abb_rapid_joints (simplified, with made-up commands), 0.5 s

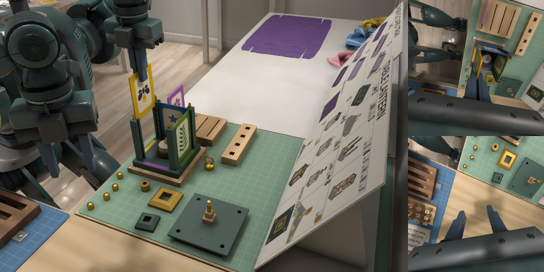R joints 137 60 -112 112 -62 100 -76, 376 -276 201, 0 0 -100, 82 58 0, 45. L joints 135 16 -99 101 133 -87 -10, 332 3 231, 0 0 -100, 100 -1 0, 2. Torso joints 256. Base. Camera 761 -589 563, -35 74 -57, 91 41 -3
T_ROB_R: MoveAbsJ [137.1,60.1,-112.2,112.0,-62.2,99.7,-75.7], v10, fine, tool0;
T_ROB_R: g_MoveTo 45.3;
T_ROB_L: MoveAbsJ [134.9,16.2,-99.3,101.3,133.1,-86.8,-10.3], v10, fine, tool0;
T_ROB_L: g_MoveTo 2.1;
Set_torso [256.5];
Set_base [0.0,0.0,0.0];

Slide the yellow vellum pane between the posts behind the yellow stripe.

T_ROB_L: MoveAbsJ [134.0,16.2,-101.7,104.4,131.5,-82.8,-9.5], v60, fine, tool0;
T_ROB_L: g_MoveTo 3.9;
